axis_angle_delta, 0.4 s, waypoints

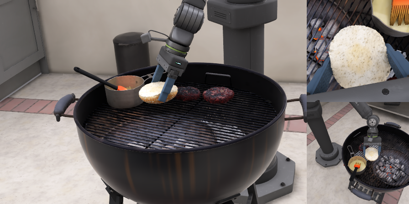R 453 -624 761, -9 -46 -88, -98 20 0, 90. Camera 1610 -1156 1293, -84 37 -41, 44 89 -9

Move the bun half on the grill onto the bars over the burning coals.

position: 7.4 -4.2 0.1; rotation: -0.05 0.00 1.00 18.3; gripper: 9.0
